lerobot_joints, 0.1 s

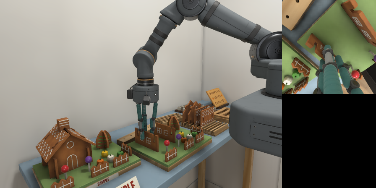R joints 54 -84 49 95 -10 40 20, 504 79 77, 1 1 -100, 0 -100 -1, 28. Torso joints 855. Base. Camera -9 572 381, 72 -66 -19, -68 -73 -4
{"j1.pos": 54.2, "j2.pos": -84.5, "j3.pos": 49.4, "j4.pos": 95.4, "j5.pos": -10.0, "j6.pos": 40.0, "j7.pos": 19.7, "grip.pos": 22, "t1.pos": 855.4, "forward.pos": 0.0, "left.pos": 0.0, "turn_left.pos": 0.0}

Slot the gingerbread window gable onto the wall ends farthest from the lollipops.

{"j1.pos": 53.9, "j2.pos": -84.0, "j3.pos": 46.6, "j4.pos": 96.1, "j5.pos": -10.8, "j6.pos": 42.5, "j7.pos": 19.1, "grip.pos": 22, "t1.pos": 855.5, "forward.pos": 0.0, "left.pos": 0.0, "turn_left.pos": 0.0}
